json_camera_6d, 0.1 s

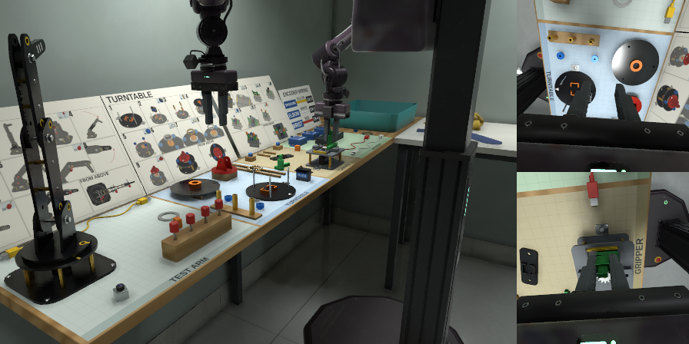R 249 -117 1362, 0 95 31, 83 17 -53, 17. L -106 -130 988, 2 95 30, -83 -15 53, 34. Base. Camera 387, -1 -95 -30
{"right": {"position": [0.249, -0.117, 1.362], "rotation": [0.554, -0.256, 0.792, 0.833, 0.170, -0.527], "gripper": 0.017}, "left": {"position": [-0.106, -0.130, 0.988], "rotation": [-0.551, 0.259, -0.793, -0.834, -0.150, 0.531], "gripper": 0.034}, "base": [0.000, 0.000, 0.000]}

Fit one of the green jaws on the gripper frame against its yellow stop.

{"right": {"position": [0.249, -0.114, 1.363], "rotation": [0.553, -0.256, 0.793, 0.833, 0.169, -0.527], "gripper": 0.000}, "left": {"position": [-0.106, -0.130, 0.988], "rotation": [-0.551, 0.258, -0.794, -0.834, -0.151, 0.530], "gripper": 0.034}, "base": [0.000, 0.000, 0.000]}
